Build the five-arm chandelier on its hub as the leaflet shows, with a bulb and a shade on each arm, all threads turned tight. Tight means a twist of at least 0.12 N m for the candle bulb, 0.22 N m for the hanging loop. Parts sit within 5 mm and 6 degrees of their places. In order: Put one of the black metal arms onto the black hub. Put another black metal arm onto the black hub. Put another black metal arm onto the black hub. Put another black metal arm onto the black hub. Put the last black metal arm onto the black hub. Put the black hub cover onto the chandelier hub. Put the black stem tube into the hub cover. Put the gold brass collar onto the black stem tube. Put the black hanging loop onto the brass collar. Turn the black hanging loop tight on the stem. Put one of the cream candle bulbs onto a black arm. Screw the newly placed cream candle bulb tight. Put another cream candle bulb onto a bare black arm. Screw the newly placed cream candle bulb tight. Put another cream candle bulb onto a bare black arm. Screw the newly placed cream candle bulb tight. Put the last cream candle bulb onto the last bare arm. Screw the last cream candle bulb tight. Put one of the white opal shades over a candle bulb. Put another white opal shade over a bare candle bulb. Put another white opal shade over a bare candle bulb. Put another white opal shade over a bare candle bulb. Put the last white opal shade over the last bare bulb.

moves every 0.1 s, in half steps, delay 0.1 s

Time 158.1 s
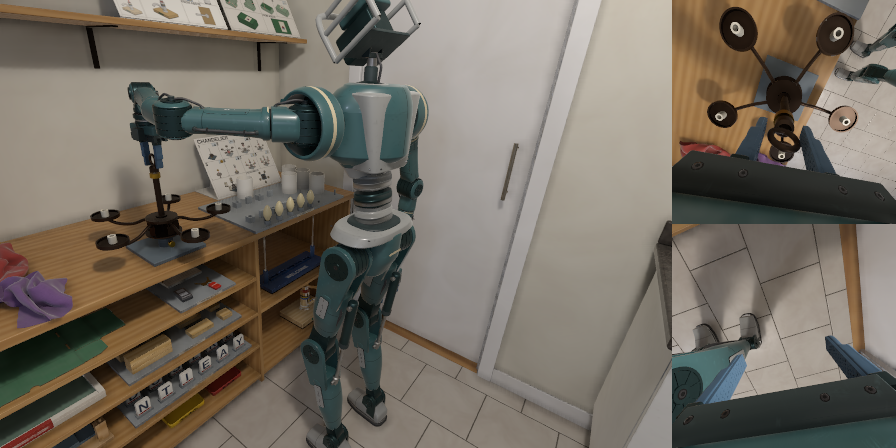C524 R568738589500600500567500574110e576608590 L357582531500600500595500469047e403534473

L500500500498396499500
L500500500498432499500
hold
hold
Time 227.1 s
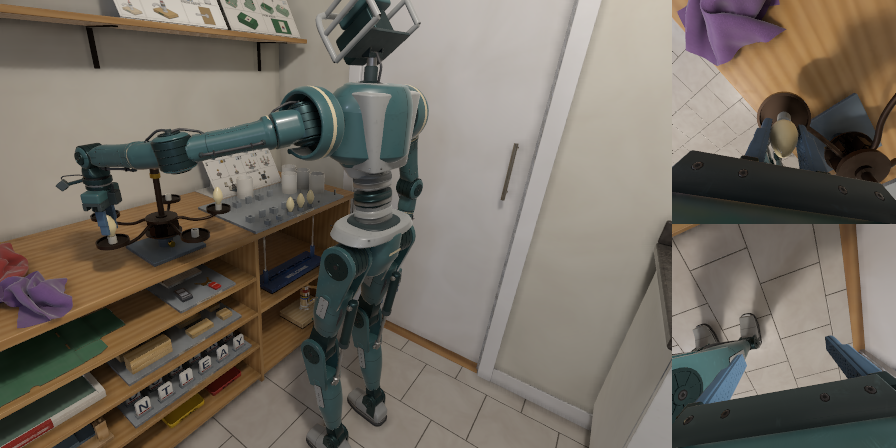C524 R568738589500600500567500574110e576608590 L341618485500600500510500600033e409551456

L501502503500440500500
L501502503498394499500
L501502503499384497500
L500500500499384497500
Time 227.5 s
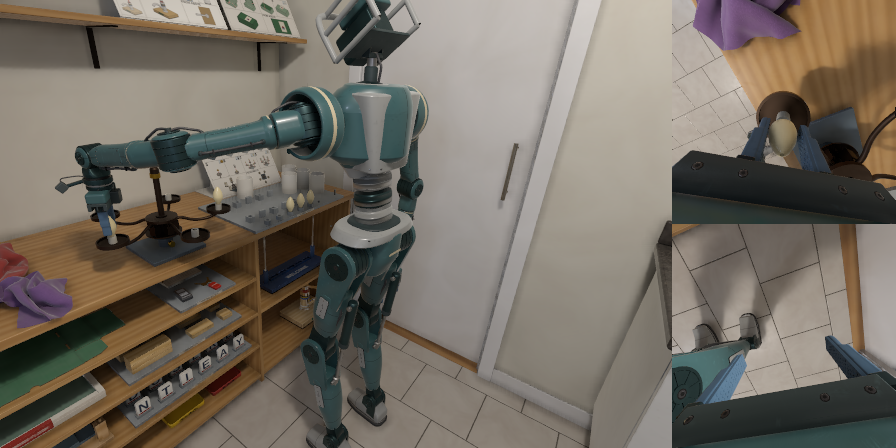C524 R568738589500600500567500574110e577608590 L341618486500600500452500588043e409550456

L501500498500386500500
L500500500498386499500
L500500500498388499500
L500500500500386500500
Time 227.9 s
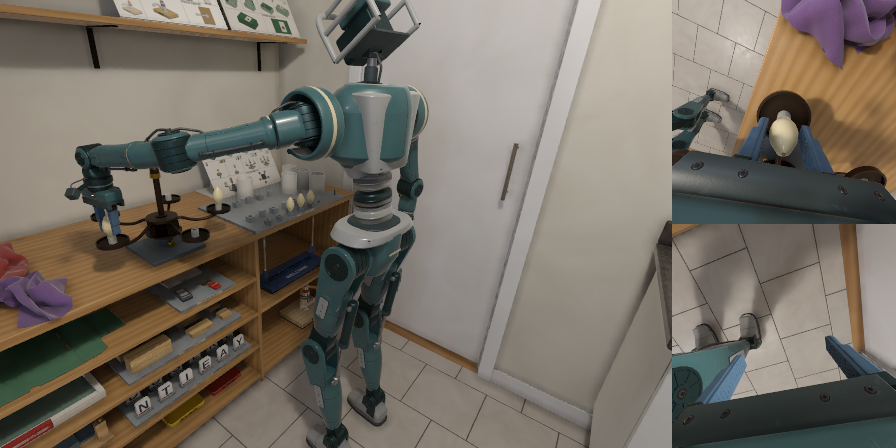C524 R568738589500600500567500574110e576608590 L341618485501600500403501525043e409551456

L501500498500386500500
L500500500498386499500
L500500500498402499486
L500500500500476500500
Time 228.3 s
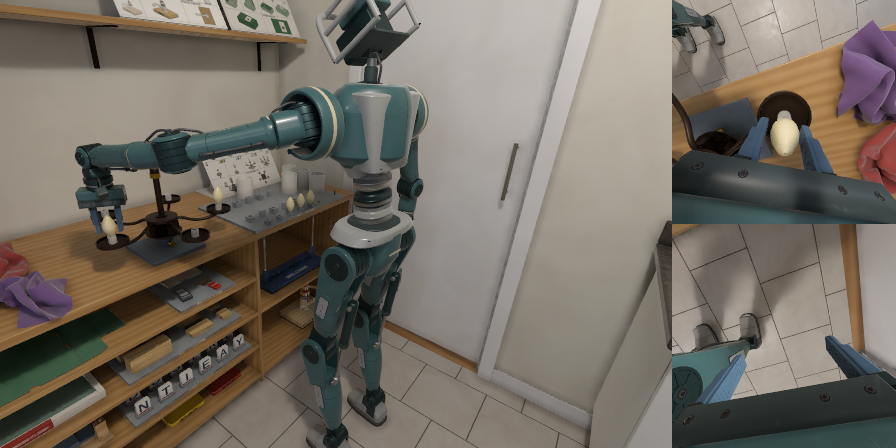C524 R568738589500600500567500574110e576608590 L341618485500600500415500448038e409551456

L500500500502554501500
L500500500502594501500
L500500500500604500500
L500500500500604500495
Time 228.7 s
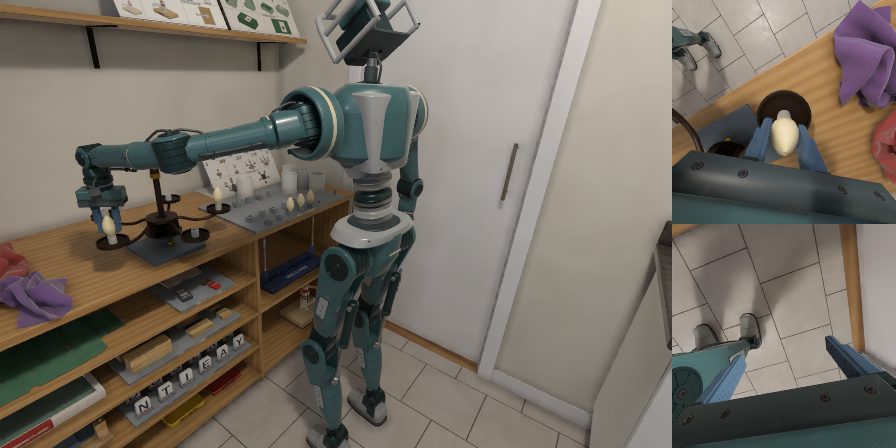C524 R568738589500600500567500574110e576608590 L341618485500600500400500500034e409551456

L501500498500604500500
L501500498500604500500
L501500498500602500500
L498500499500602500500
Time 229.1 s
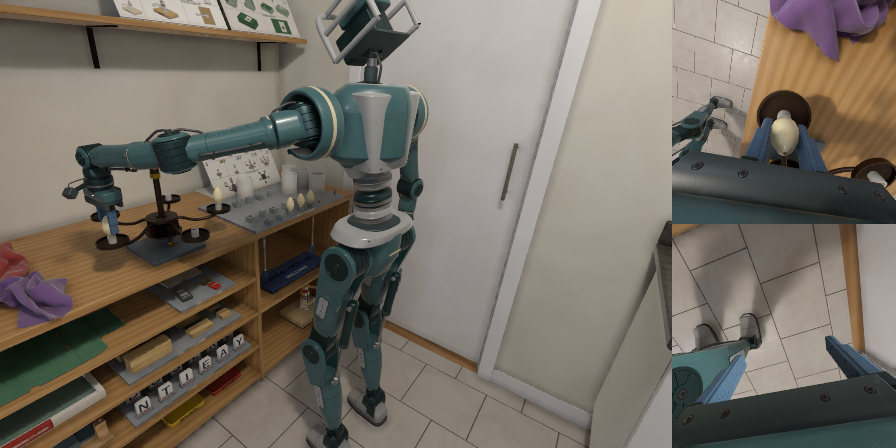C524 R568738589500600500567500574110e576608590 L341618485500600500427500568034e409551456

L498500499500604500500
L500500500500604500500
L501500498499600502500
L501500498499580502500
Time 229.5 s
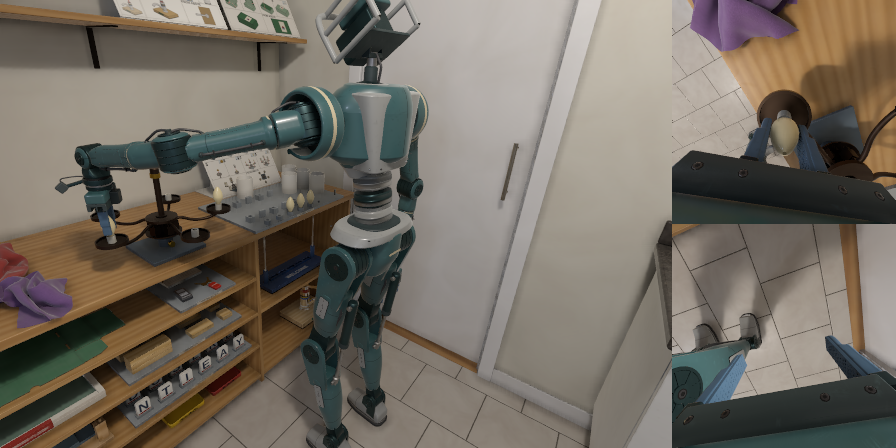C524 R568738589500600500567500574110e576608590 L341618485500600500492500600035e409551456

L501500498500558500500
L502500501500538500500
L502500501500522500500
L500502500500512500500
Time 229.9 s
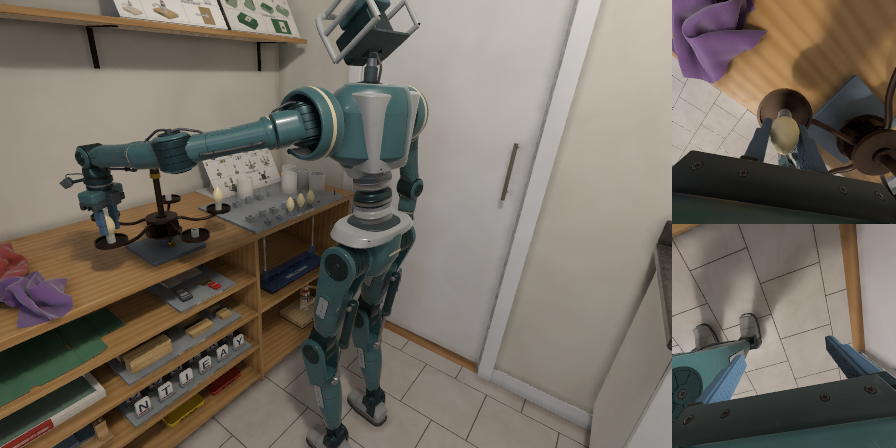C524 R568738589500600500567500574110e576608590 L341618485500600500521500598034e409551456

L500502500
hold
hold
L500500500500502500514
hold
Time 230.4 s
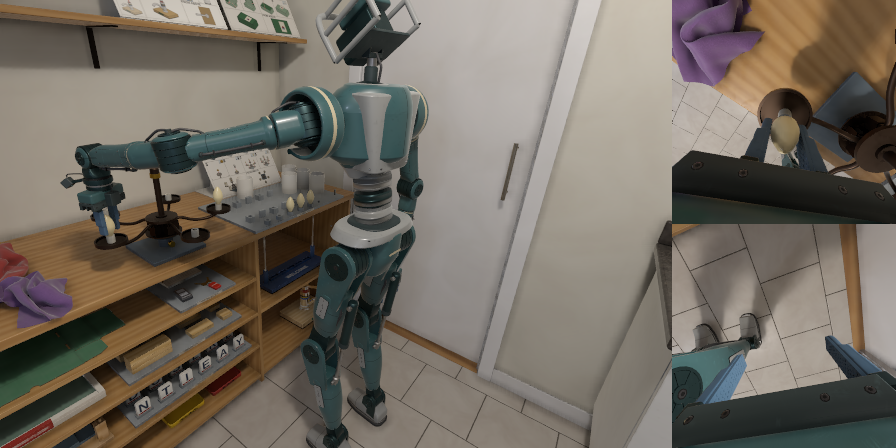C524 R568738589500600500567500574110e576608590 L341618485500600500522500598034e409551456

hold
hold
L500492500
L500478500
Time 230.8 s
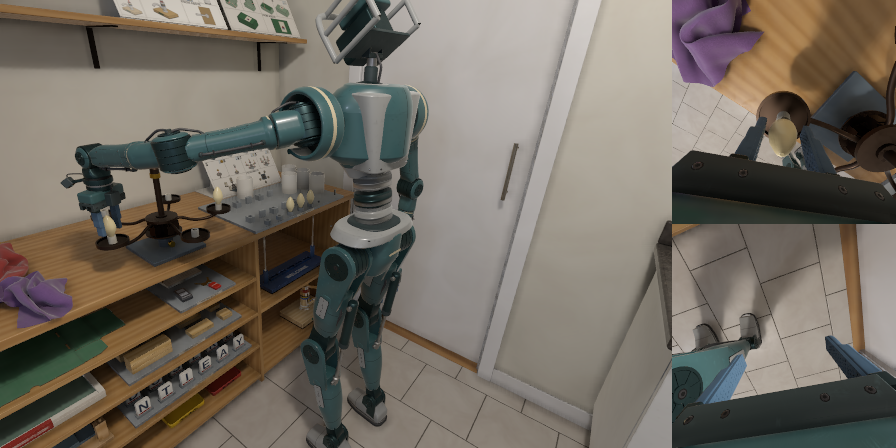C524 R568738589500600500567500574110e576608590 L341618485500600500523500597048e409551456

L500450500
L500418500
L500396500
L500390500
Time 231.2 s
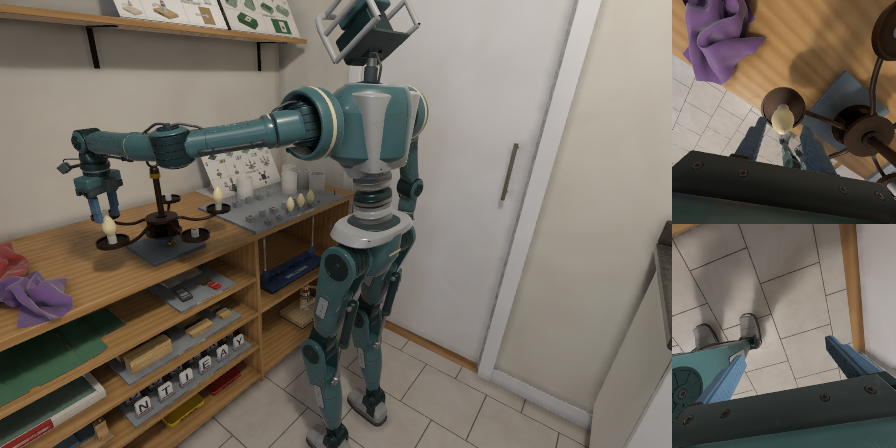C524 R568738589500600500567500574110e576608590 L341602485500600500523500597048e409545453

L500408500
L500436500
L500466500e496482503
L500488500
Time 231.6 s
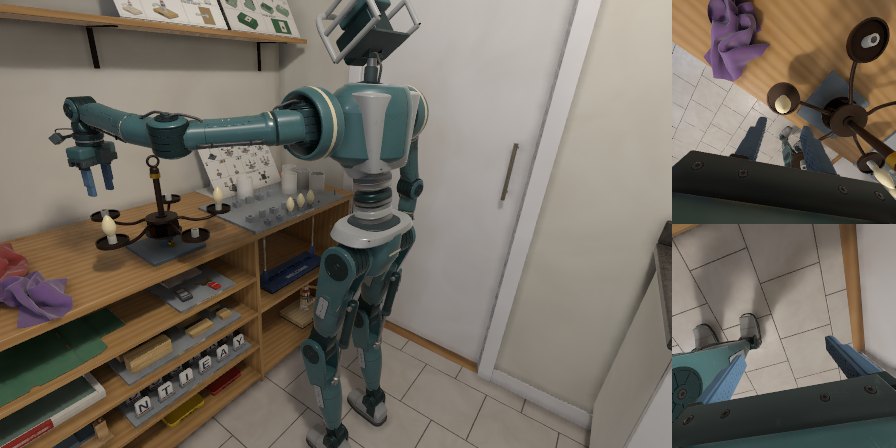C524 R568738589500600500567500574110e576608590 L341587485500600500523500597048e408540453

hold
hold
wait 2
B500500497
B500499487
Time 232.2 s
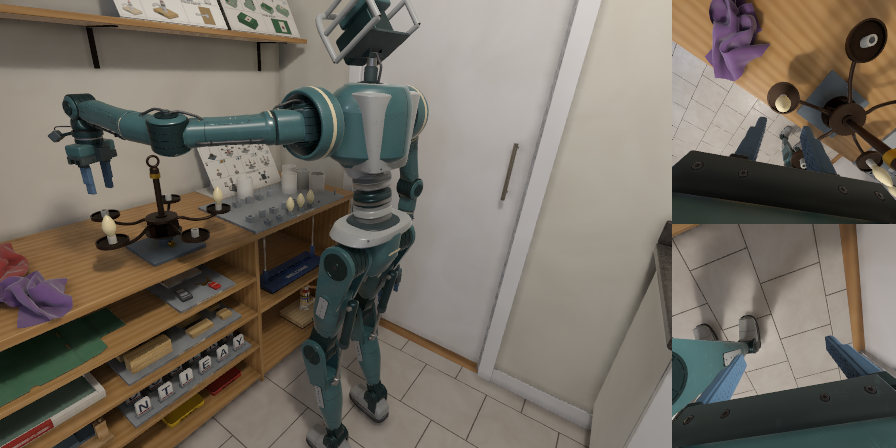C524 R568738589500600500567500574110e576608590 L341587486500600500523500597048e408540453

B501498472
B501497458
B501496446
B501495436
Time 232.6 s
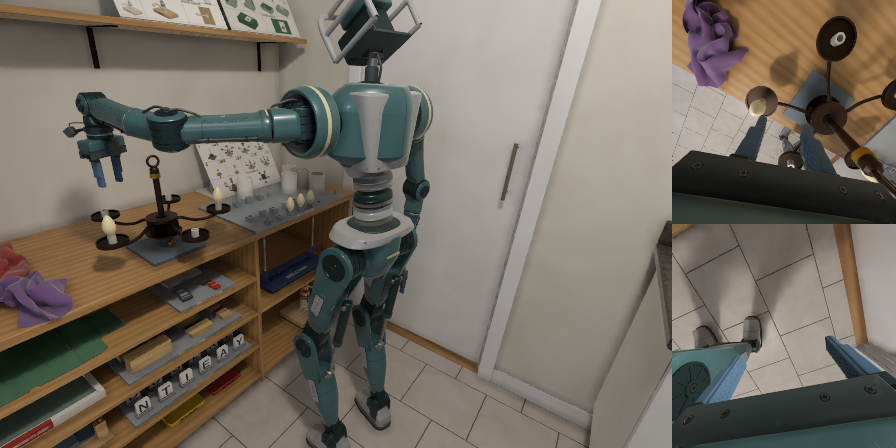C524 R576738585500600500575500566110e585608585 L340587508500600500534500594048e403540468

B502495428
B502495426
B502495425
B502494428
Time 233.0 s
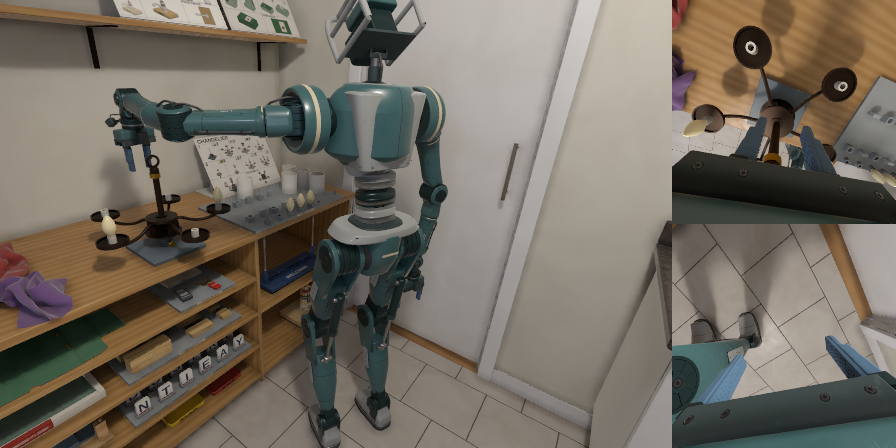C524 R591738575500600500588500548110e600608573 L344587551500600500553500585048e396540499

B501495434
B501496443
B501497454
L498500499 B501498467
